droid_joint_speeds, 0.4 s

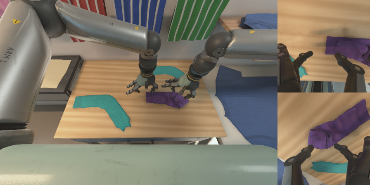R joints 112 52 -118 126 -71 4 107, 438 -235 884, 3 5 -100, 58 81 6, 56, tips 0 -37 145, 23 102 129, 0 36 147, -23 100 131. L joints 106 4 -111 99 -68 13 -86, 462 -37 875, 0 0 -100, -2 -100 0, 60, tips 0 40 145, 23 -100 131, 0 -38 146, -23 -100 131. Torso joints 677. Base. Head 0 57. Camera 124 -2 1389, 54 0 -84, 0 -100 0

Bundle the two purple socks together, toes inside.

[0.12, 0.08, -0.04, 0.04, -0.07, 0.08, 0.00, 0.53, 0.000, -0.003, 0.000, 0.000, 0.000, 0.000, 0.000, 0.003, 0.000, 0.000, 0.000, 0.000, 0.00, 0.00, 0.00, 0.00, 0.00, 0.00, 0.00, 0.52, 0.000, 0.000, 0.000, 0.000, 0.000, 0.000, 0.000, 0.000, 0.000, 0.000, 0.000, 0.000, 0.001, 0.000, 0.000, 0.000, 0.00, 0.00]
